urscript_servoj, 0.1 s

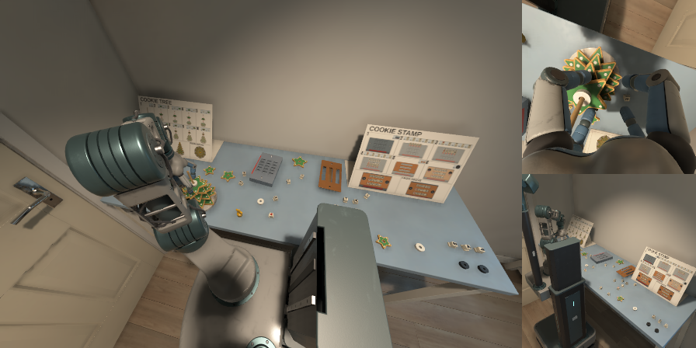R joints 23 29 -11 132 0 58 -26, 364 -264 130, 0 0 -100, 89 -45 0, 76, tips 0 -52 157, 42 0 156, 0 43 156, -51 0 158. Torso joints 575. Base. Head -78 50. Camera -44 88 703, 13 -63 -77, -98 -21 0
servoj([0.4085, 0.5112, -0.1846, 2.3083, -0.0009, 1.0209, -0.4475])
rq_move(134)
set_thumb([0.000, -0.052, 0.157])
set_index([0.042, 0.000, 0.156])
set_middle([0.000, 0.043, 0.156])
set_ring([-0.051, 0.000, 0.158])
set_torso([0.575])
set_base([0.000, 0.000, 0.0000])
set_head([-1.3598, 0.8719])

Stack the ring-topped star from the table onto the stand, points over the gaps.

servoj([0.4084, 0.5114, -0.1853, 2.3084, 0.0001, 1.0214, -0.4476])
rq_move(103)
set_thumb([0.000, -0.061, 0.157])
set_index([0.054, 0.000, 0.157])
set_middle([0.000, 0.055, 0.158])
set_ring([-0.060, 0.000, 0.158])
set_base([0.000, 0.000, -0.0001])
